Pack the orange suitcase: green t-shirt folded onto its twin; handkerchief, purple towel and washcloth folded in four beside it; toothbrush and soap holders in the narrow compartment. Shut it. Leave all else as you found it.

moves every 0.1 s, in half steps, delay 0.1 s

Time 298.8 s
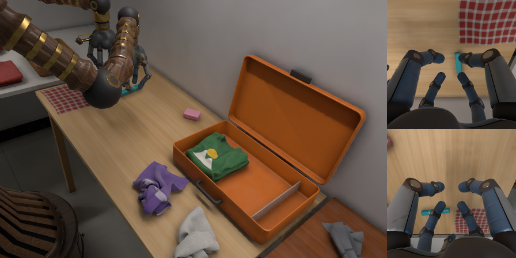C537 R446664538500600500401500512049t500465679i534500679m500534679r466500679e443610435 L411662569500600500401500511049t500535679i534500679m500466679r466500679e312590604

R452520568 L426512492e439508504
R448522569 L422514490e436506504
R445522567 L422518490e434508499
R444522565 L425522490e434508496
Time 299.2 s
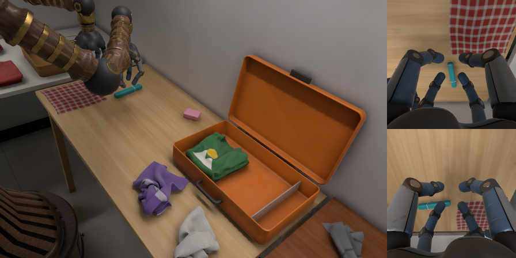C537 R435668554500600499401500512050t500465679i535500679m500535679r465500679e440608450 L395665568501600500401501511050t500535679i535500679m500465679r465500679e297592605

R442524561 L426524492
R439528555 L428526490
R436528552 L431526490
R435528551 L434526490
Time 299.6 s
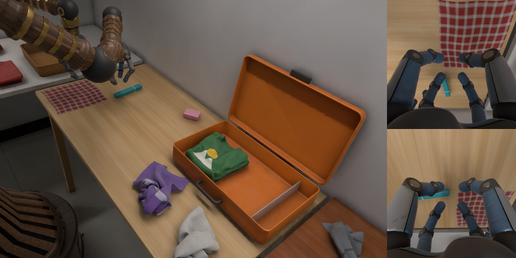C537 R422674568500600499401500512050t500465679i535500679m500535679r465500679e433606465 L378670566501600500401501511050t500535679i535500679m500465679r465500679e281594603

R434530550 L434528490
R434530550 L432530492
R434532550e458484559 L435534492
R434532547503498500500 L438540492
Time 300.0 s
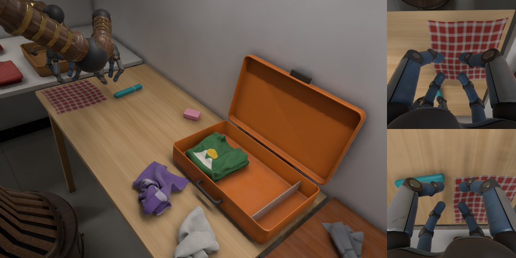C537 R408682580500600499401500512050t500465679i535500679m500535679r465500679e424605477 L363677565501600500401501511050t500535679i535500679m500465679r465500679e266594600

R436532544 L443544492
R441530540 L449544492
R449526534 L456540493
R458522528 L465534493
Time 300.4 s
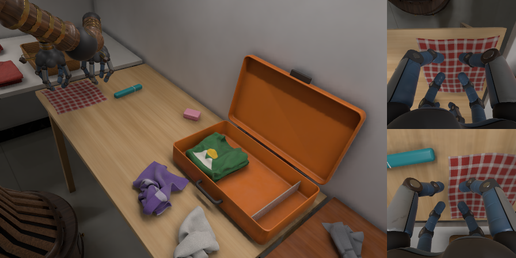C537 R393689591500600499401500511050t500465679i535500679m500535679r465500679e412601490 L350687564500600500401500511050t500535679i535500679m500465679r465500679e254594597

R466518520 L473526493
R475512511 L480518497
R487504504 L489508497
hold
